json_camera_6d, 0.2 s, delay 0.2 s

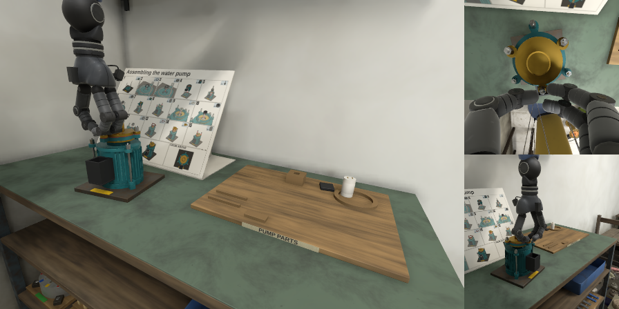R -328 -52 576, -4 95 30, 88 18 -44, 9, tips 0 -16 158, 15 17 160, -15 13 159. Base. Camera 303, 4 -95 -30
{"arm": {"position": [-0.328, -0.052, 0.576], "rotation": [0.475, -0.245, 0.845, 0.879, 0.179, -0.442], "gripper": 0.009, "thumb": [0.000, -0.016, 0.158], "index": [0.015, 0.017, 0.160], "middle": [-0.015, 0.013, 0.159]}, "base": [0.000, 0.000, 0.000]}

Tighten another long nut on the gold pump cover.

{"arm": {"position": [-0.324, -0.052, 0.575], "rotation": [-0.041, -0.303, 0.952, 0.998, 0.028, 0.052], "gripper": 0.009, "thumb": [0.000, -0.016, 0.159], "index": [0.015, 0.015, 0.160], "middle": [-0.015, 0.015, 0.160]}, "base": [0.000, 0.000, 0.000]}
